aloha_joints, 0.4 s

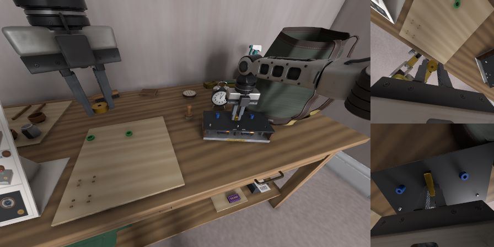R joints 101 25 -109 56 106 -83 32, 588 -215 854, 1 -1 -100, -7 -100 1, 14. L joints 122 44 -86 110 -58 107 -69, 345 165 1051, 0 0 -100, 64 -77 -1, 26. Torso joints 291. Base. Head 0 38. Camera 126 1 1177, 79 0 -61, 0 -100 0
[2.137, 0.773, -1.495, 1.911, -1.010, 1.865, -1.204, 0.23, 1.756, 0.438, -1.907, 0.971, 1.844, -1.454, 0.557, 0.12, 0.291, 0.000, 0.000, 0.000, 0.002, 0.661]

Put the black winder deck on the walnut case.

[2.138, 0.772, -1.495, 1.909, -1.009, 1.866, -1.204, 0.00, 1.757, 0.442, -1.899, 0.970, 1.850, -1.464, 0.554, 0.25, 0.291, 0.000, 0.000, 0.000, 0.004, 0.662]
